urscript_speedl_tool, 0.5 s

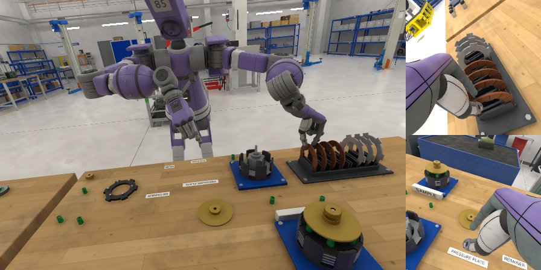R -39 271 581, 37 93 2, 7 0 -100, 9, tips 15 29 124, 15 64 126, 6 44 74, -10 40 66. L 327 328 592, 0 100 0, -99 0 -16, 6, tips 15 -32 125, 16 -62 126, 7 -44 75, -10 -40 66. Base. Camera 440, -4 41 91, 100 9 0

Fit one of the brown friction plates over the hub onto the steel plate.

speedl(in_tool([0.000, 0.000, 0.000, 0.00, 0.00, 0.00]), a=5) # right
rq_move(231) # right
set_thumb([0.000, 0.000, 0.000]) # right
set_index([0.000, 0.000, 0.000]) # right
set_middle([0.000, 0.000, 0.000]) # right
set_ring([0.000, 0.000, 0.000]) # right
speedl(in_tool([0.000, -0.001, 0.008, 0.00, 0.00, 0.00]), a=5) # left
rq_move(255) # left
set_thumb([0.000, -0.010, 0.000]) # left
set_index([0.001, 0.011, 0.001]) # left
set_middle([0.000, 0.000, 0.000]) # left
set_ring([0.000, 0.000, 0.000]) # left
set_base([0.000, 0.000, 0.000])
